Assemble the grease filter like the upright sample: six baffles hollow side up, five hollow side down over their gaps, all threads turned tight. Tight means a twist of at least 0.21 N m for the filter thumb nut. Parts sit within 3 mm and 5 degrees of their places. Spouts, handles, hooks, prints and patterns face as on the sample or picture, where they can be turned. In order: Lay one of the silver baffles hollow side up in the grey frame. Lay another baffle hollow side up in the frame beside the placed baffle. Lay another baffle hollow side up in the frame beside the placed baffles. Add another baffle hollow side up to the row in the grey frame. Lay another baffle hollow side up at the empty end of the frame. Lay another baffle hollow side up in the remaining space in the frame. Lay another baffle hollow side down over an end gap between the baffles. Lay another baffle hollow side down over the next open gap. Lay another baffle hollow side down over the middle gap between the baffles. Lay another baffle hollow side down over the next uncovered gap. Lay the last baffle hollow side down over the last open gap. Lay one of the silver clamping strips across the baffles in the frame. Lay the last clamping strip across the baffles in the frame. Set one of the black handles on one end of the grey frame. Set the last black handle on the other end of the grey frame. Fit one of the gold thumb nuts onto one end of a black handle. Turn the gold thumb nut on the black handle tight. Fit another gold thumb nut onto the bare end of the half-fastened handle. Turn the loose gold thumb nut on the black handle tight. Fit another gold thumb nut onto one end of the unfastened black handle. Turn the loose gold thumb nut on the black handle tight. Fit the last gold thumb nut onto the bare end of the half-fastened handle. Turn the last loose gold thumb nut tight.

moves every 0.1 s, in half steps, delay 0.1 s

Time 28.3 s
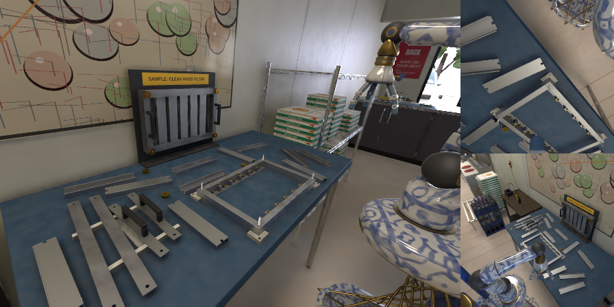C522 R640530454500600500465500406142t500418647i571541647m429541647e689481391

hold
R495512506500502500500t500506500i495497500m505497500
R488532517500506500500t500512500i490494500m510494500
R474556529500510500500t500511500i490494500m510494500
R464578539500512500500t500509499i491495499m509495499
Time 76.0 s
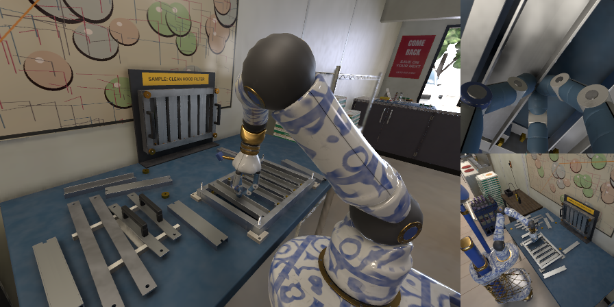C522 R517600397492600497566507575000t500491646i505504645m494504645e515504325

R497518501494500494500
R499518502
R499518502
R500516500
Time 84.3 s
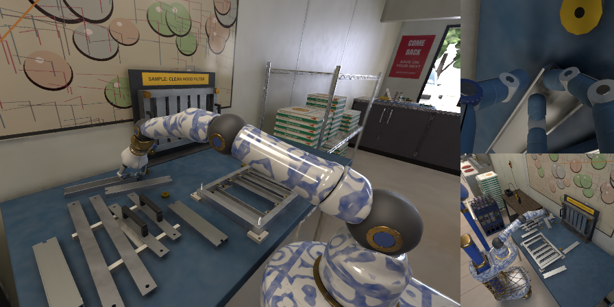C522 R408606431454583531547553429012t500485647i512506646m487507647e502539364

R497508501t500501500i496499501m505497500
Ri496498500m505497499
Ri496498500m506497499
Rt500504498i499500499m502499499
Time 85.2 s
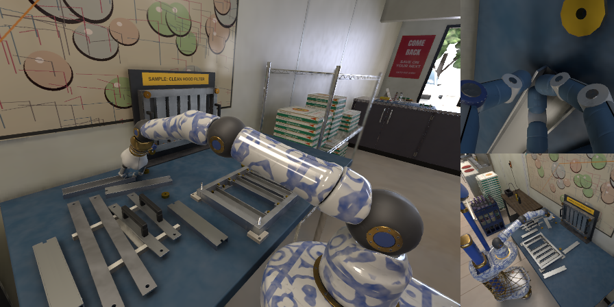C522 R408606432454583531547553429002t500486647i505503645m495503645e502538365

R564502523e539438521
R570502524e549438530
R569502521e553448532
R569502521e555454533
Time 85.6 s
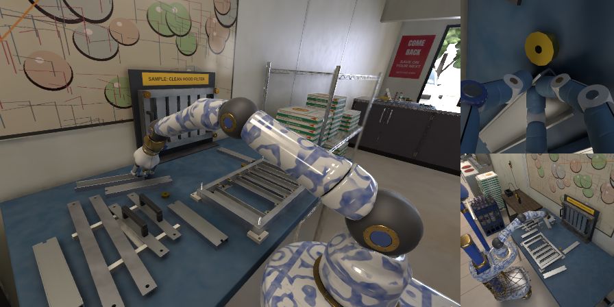C522 R423606436453583531546553429001t500487647i504505645m494501645e512525370

R569502521m520491486e555462533
R571502522i483487487e556466534
R565502521t500518490e552474530
R555502517e544480524
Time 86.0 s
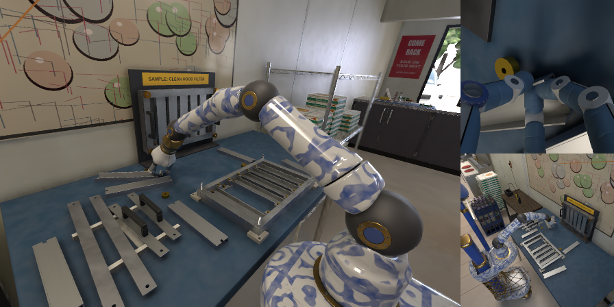C522 R436606440453583531546553429000t500488647i502505644m493499645e523518376

R533502511e527490514
Rt500510495i489491492m518497490e509500508
Rt500506497i494494496m513500494
Rt500502499i499497499m508502498
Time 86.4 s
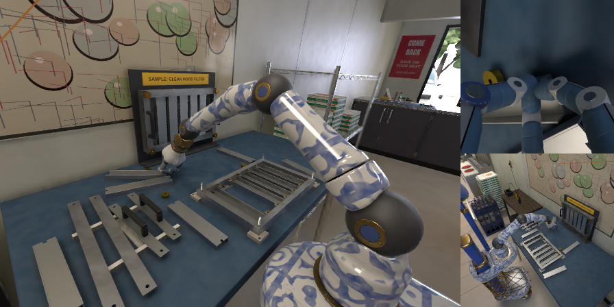C522 R441605442453583531547553429000t500491645i501504644m492498645e527516378

Rt500496502i510503503m495506502
Rt500494501i511504502m494507501
R502504501t500494501
Rt500495501i508502502m497506501e506502506
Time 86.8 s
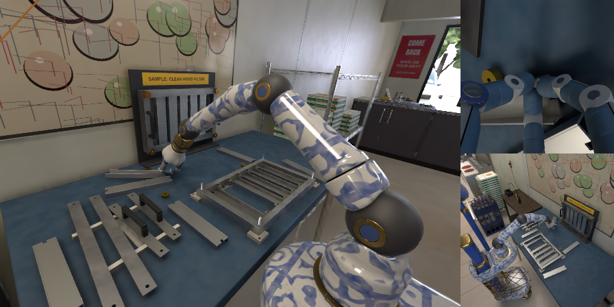C522 R441606442454583531547553429008t500486646i508507645m488503646e527516378

R500500500i506501502
R500494500i503500501m500504500
R500490500t500501500i500499500e509498505
R500480500t500502500i499500500e513494506
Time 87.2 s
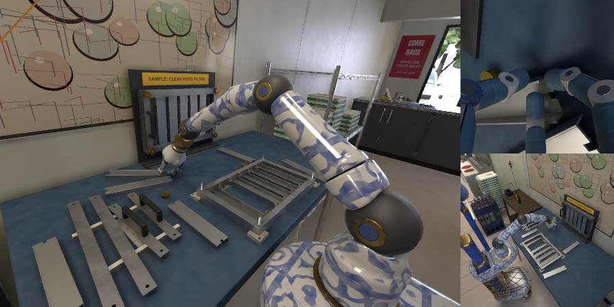C522 R441605442454583531547553429016t500483647i514508647m487507647e528516379

R503472499500502500500t500499500i501501500m498501500e513490501
R501462494496512500500e503482488
R503460488489528498500m498501500e487478471
R504472479482550496500
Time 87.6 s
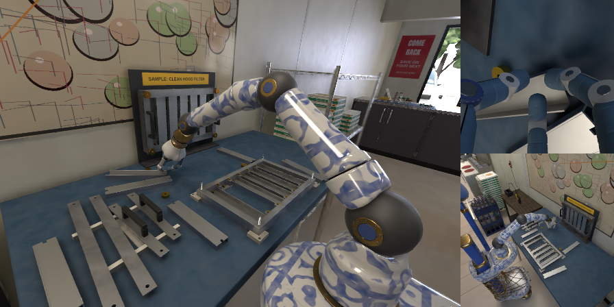C522 R442599441456584532542551425018t500482647i515508647m485509647e529513377

R506490471475572494500
R506498466474582493500
R508498465472584492500
R508498467471584494500
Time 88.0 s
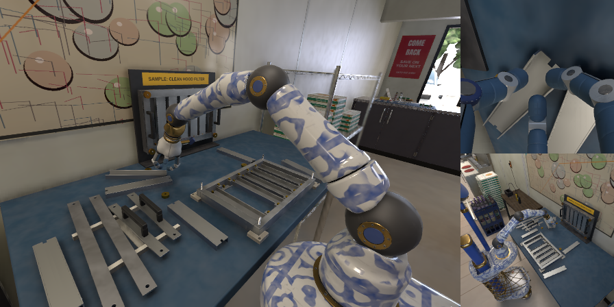C522 R444597435476591534498534406020t500482647i515509647m485509646e518513367

R504500470472586497500
R500500474472586499500
R496502476475584503500
R492502483477584507500
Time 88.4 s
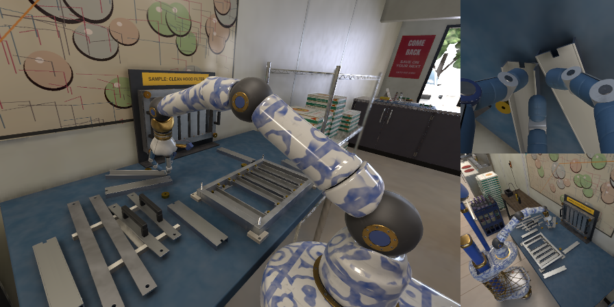C522 R445596429495597522441515421020t500482647i515509647m485509646e511522366

R487500487478584513500
R480500490480584518500
R478500494482584522500
R471500498484584526500
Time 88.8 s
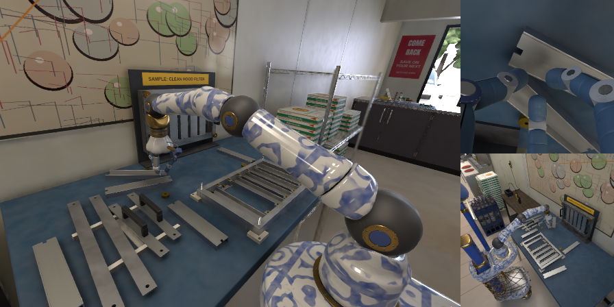C522 R441596426494599510405497469020t500482647i515509647m485509646e508530369

R466500502488582528500
R462500505492584528500
R459500505494582529500
R459500505496582530500
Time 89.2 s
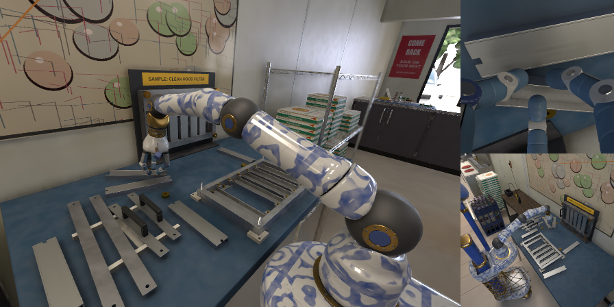C522 R433597426480597510407478530020t500482647i515509647m485509646e508529368

R461500507497580528500
R469504505497564524500
R477508503497546517500
R488506500499524509500
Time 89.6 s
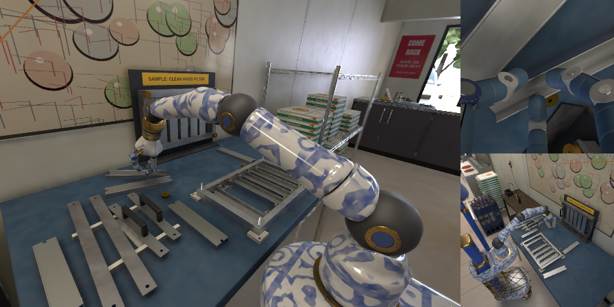C522 R425598428470593521443465574020t500482647i515509647m485509646e506527363

hold
hold
hold
B500501500
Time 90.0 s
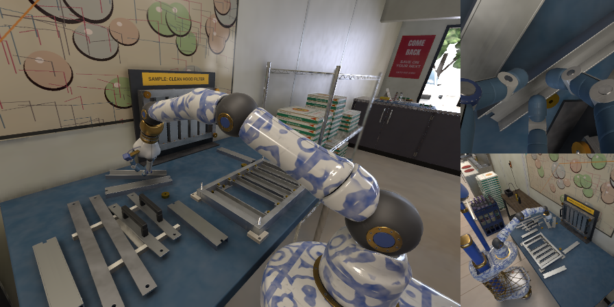C522 R425598428469592522446463576020t500482647i515509647m485509646e506527362

B500507500
B500519501
R498500499 B500531502
B500538502
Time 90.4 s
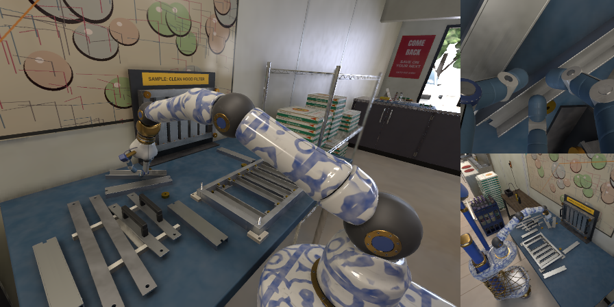C522 R420598422469592522445463575020t500482647i515509647m485509646e501527357

B500538502
B500530502
B500518501
hold
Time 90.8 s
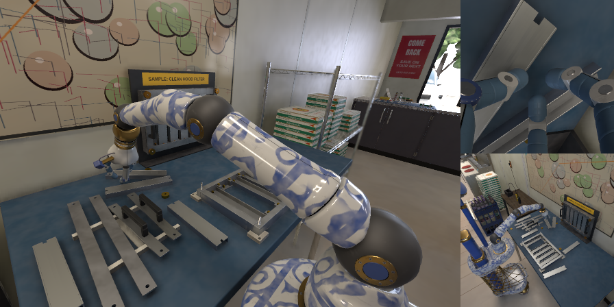C522 R410598411469592522445463575020t500482647i515509647m485509646e492527347

hold
hold
hold
hold
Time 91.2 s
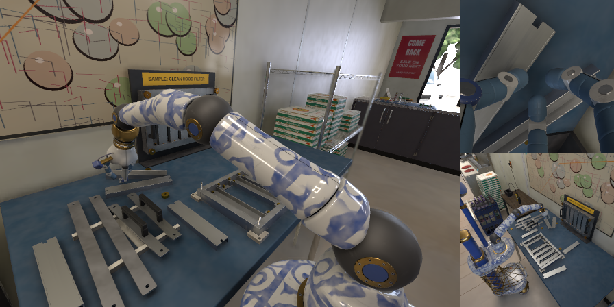C522 R410598412469592522445463575020t500482647i515509647m485509646e492527347

hold
R509498501500480493500
R518494502501456487500
R523494505503436480500
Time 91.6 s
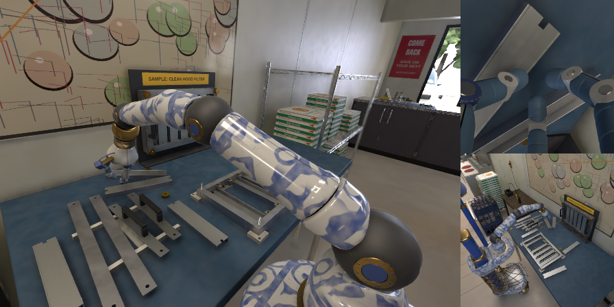C522 R412597412470594518433466566020t500482647i515509647m485509646e493527349

R525494506507424478500
R520496513512418477500
R517498515518416478500
R511500516523416479500
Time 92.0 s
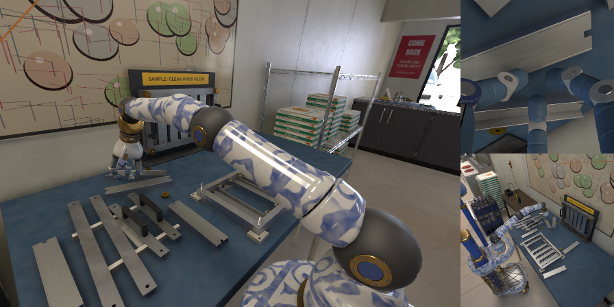C522 R417597413478597511404477514020t500482647i515509647m485509646e493536355

R510500518524418480500
R510500518526418481500
R508500517525418483500
R507498516523416482500
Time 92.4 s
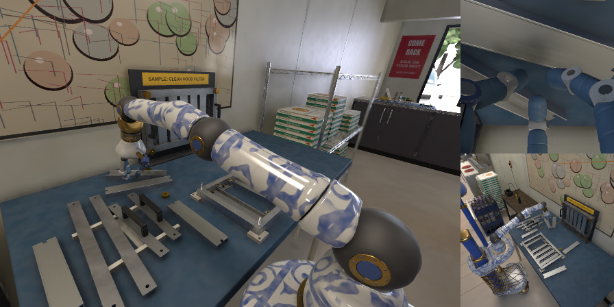C522 R419597417484597518412494452020t500482647i515509647m485509646e493539356

R507498519523418482500
R506500520526418485500
R505500522526416488500
R503504525529418492500
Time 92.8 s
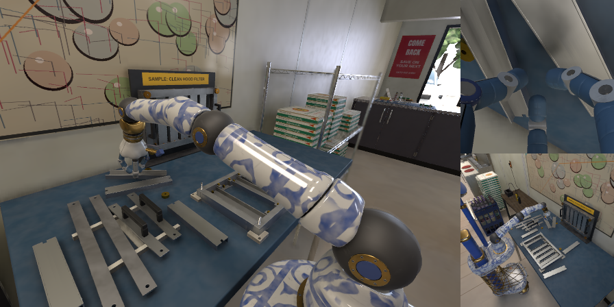C522 R420597422482595525457515411020t500482647i515509647m485509646e495533356

R499506528527420498500
R495506523521434501500
R495504520514452504500
R497504512508474503500
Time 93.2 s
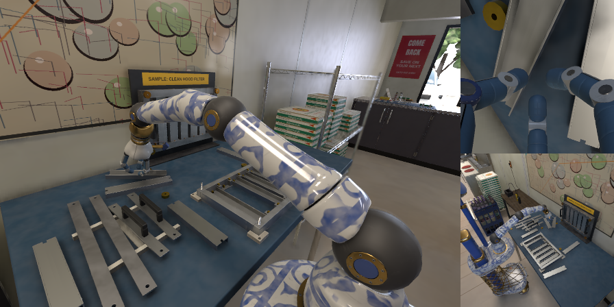C522 R419598427468591528505531405020t500482647i515509647m485509646e500528359

R500500504503492502500
hold
hold
R494516501
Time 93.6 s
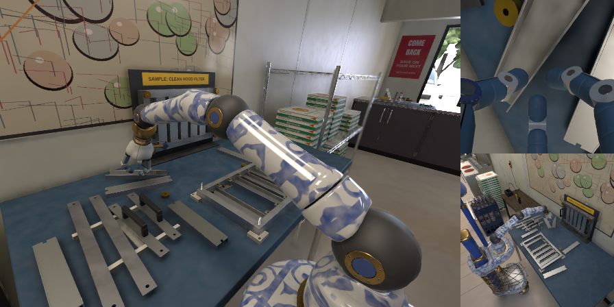C522 R419598428468590528506532405020t500482647i515509647m485509646e501527360

R489530503
R487532506
R490526508t500504499i497498499m502499500
R494516506t500506499i495497499m504497500
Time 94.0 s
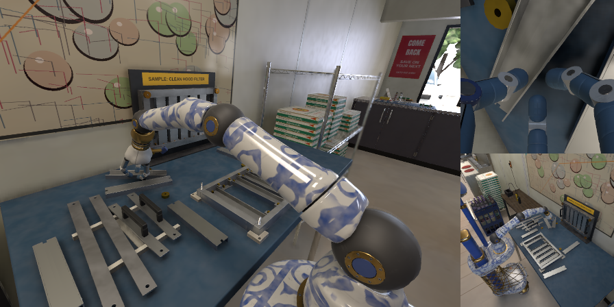C522 R416604429468590528506531405019t500483647i515508647m485509646e499534361

R499508502t500506500i495497500
R502504501t500505500i496498500m504497500
R501504503t500502500i496498500m504498500
Rt500499500i495497500m504498500
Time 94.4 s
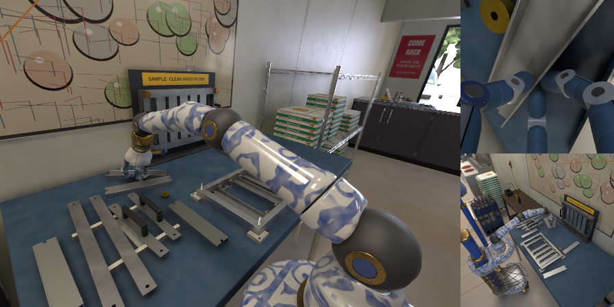C522 R416606429468590528506531405008t500488647i510506647m489506647e498535361

Rm505498500
Ri495496500m505497500
Ri496497499m505497499
Rt500506498i494496496m505497497
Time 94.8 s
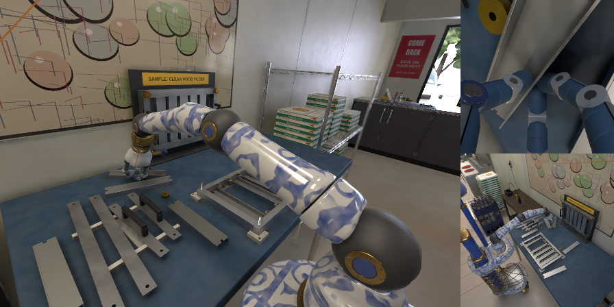C522 R416606429468590528506531405004t500486647i507504648m493504647e498535361

R500494500t500512494i486492490m512493491
R500476500t500518490i479488484m519489485
R500456500t500518490i479488483m520489484
R502448501i479488484
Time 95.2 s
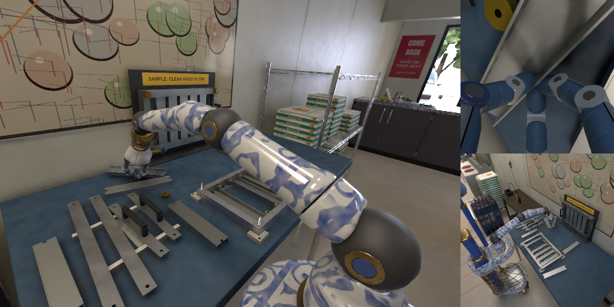C522 R416601429468590528506532405000t500489646i505503646m494502646e499534361

R502452501
R500468500
hold
hold
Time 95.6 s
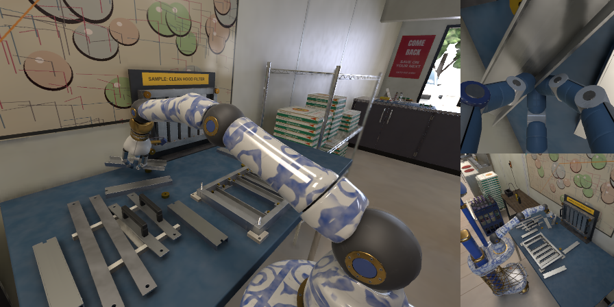C522 R416595429468590528506531405000t500490646i505503646m494503646e499532360

hold
R526488493500506500500
R554476484498512499500
R586466476494518499500
R604468468492522497500
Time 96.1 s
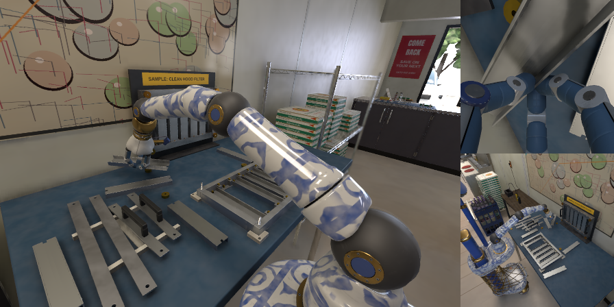C522 R424592427469591529500531405000t500490646i505503646m494503646e506517357

R618476465491524499500e564398457
R625482462491524499500
R628490462489526498500
R624496464489526498500
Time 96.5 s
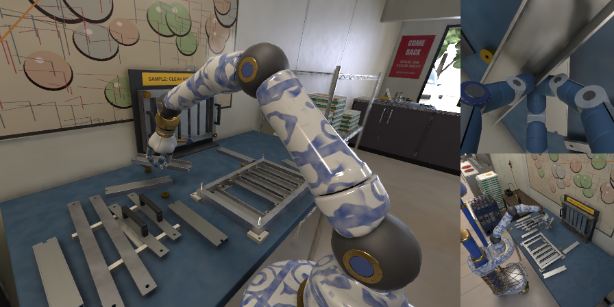C522 R449588419474592529483525405000t500490646i505503646m494503646e521497348

R625498462489526498500
R624498464489526498500
R626498463489526498500
R626500463489526498500
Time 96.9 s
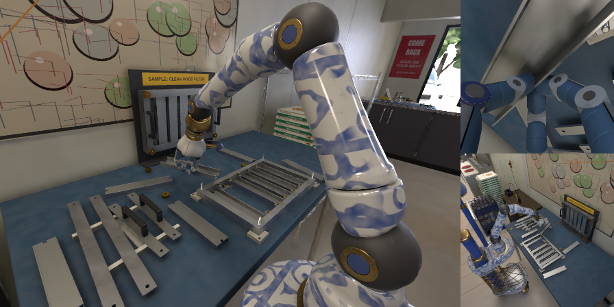C522 R476588411479594527465519408000t500490646i505503646m494503646e535486339

R624504464489526498500
R624512464489526498500
R620522466491524499500
R613530469493524500500
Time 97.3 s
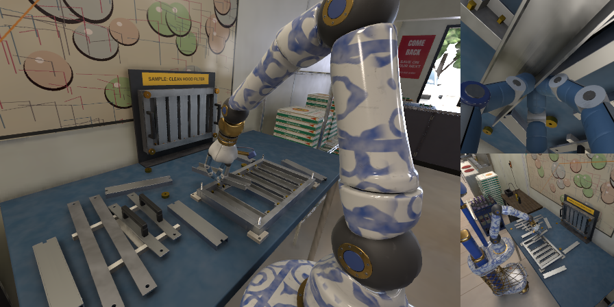C522 R502590403484596524448513415000t500490646i505503646m494503646e546481331

R589530475493520500500
R561526481494512499500
R531514491497506498500
hold
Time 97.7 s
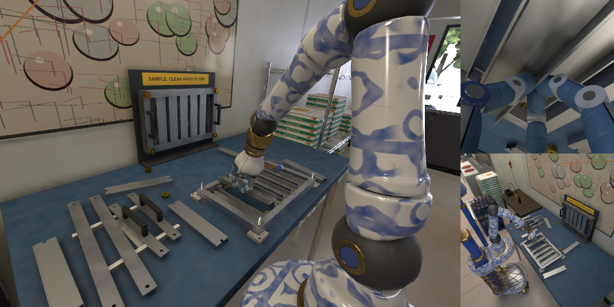C522 R520596398486597522438509422000t500490646i505503646m494503646e549480329

hold
hold
R500500500
hold
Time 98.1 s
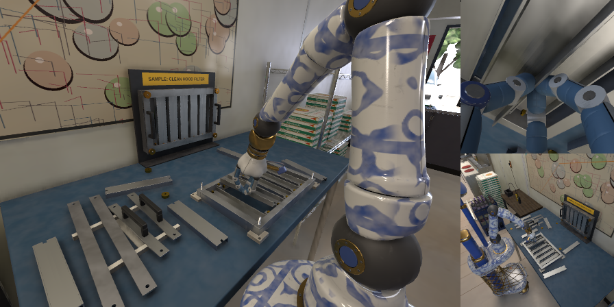C522 R520596398487597522438509422000t500490646i505503646m494503646e549480329

R501502503
R501504506
R500506504
R499506502
R499506502
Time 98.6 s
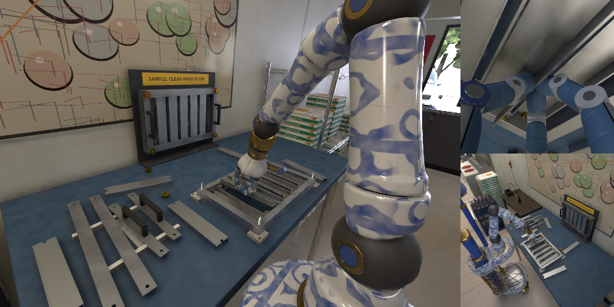C522 R520597398487597522438509422000t500490646i505503646m494503646e549480331

R498506503
R496508502501500503500
R498512499
R501516498504500505500
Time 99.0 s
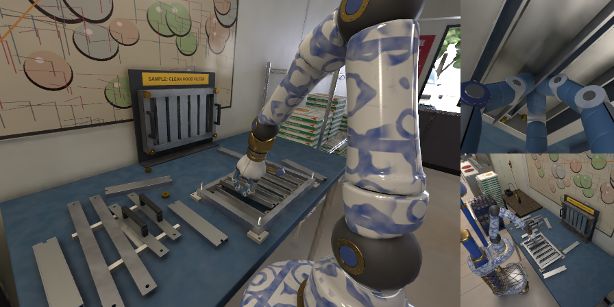C522 R519599399486596522438508422000t500490646i505503646m494502645e548481332

R504520498506500506500
R503520499
R503518499502500501500
R500516500
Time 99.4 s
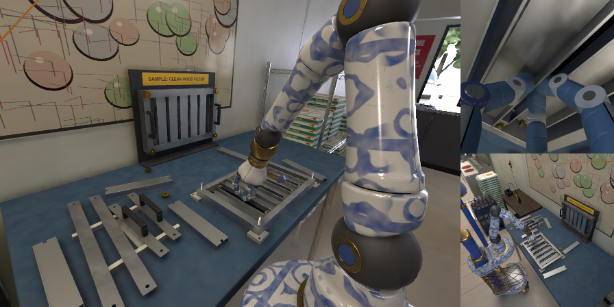C522 R520603399483595525438509422000t500490646i505503646m494503646e549482335

R501512498
R501508498
hold
hold
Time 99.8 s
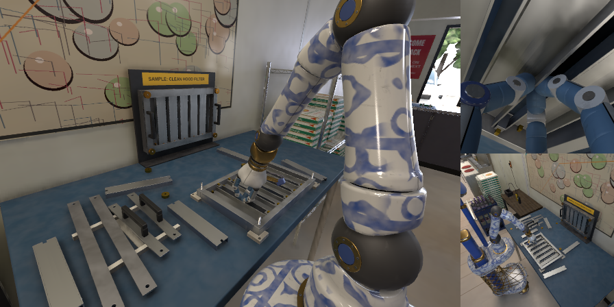C522 R520605398483595525438509422000t500490646i504503646m494502646e549482336

R500502500
R500498500
R500496500
R500496500i480487484
R500500500i480488484
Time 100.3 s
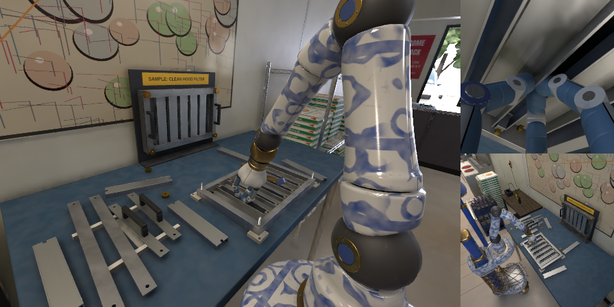C522 R520604398483595525438509422000t500490646i504503646m494503646e549482335

R500504500t500515491
R500506500
R500506500
R500506500
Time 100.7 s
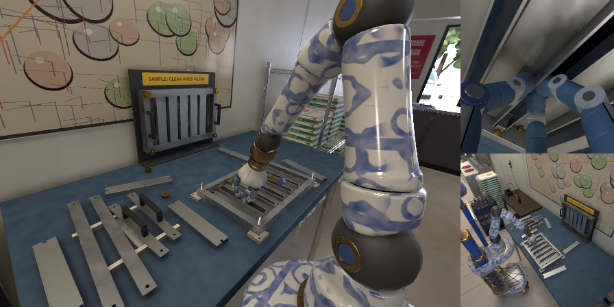C522 R520605398483595524438509422000t500490646i504503646m494502646e549482336

hold
R500506500
hold
R500504500
R500492500
R500478500
R500468500t500515492
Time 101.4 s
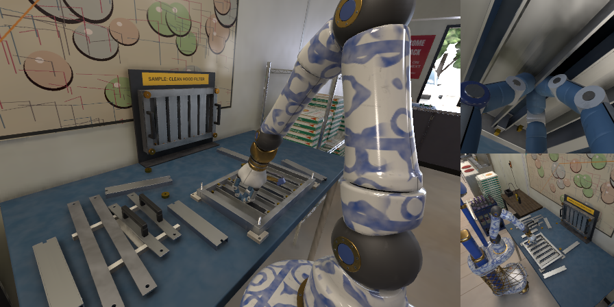C522 R520604398483595524438509422000t500490646i504503646m494502646e549481334

R500464500
R500466500
R500470500
R500482500
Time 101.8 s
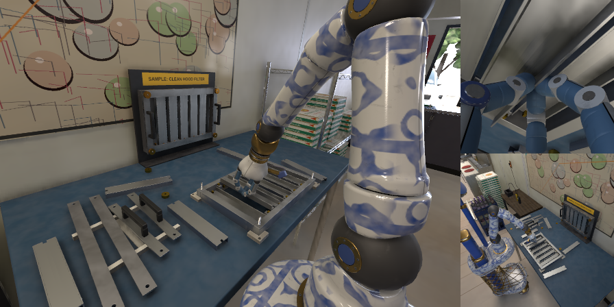C522 R520596398483595525438509422000t500490646i504503646m494502646e551480328

hold
hold
hold
R500498500496498495500
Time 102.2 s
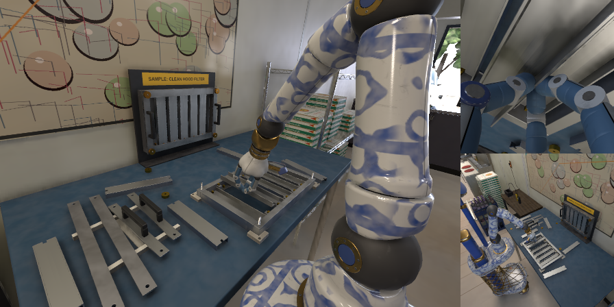C522 R520595398483595525438509422000t500490646i504503646m494502646e551479328

R501498498492496490500
R500500500495498492500
hold
hold
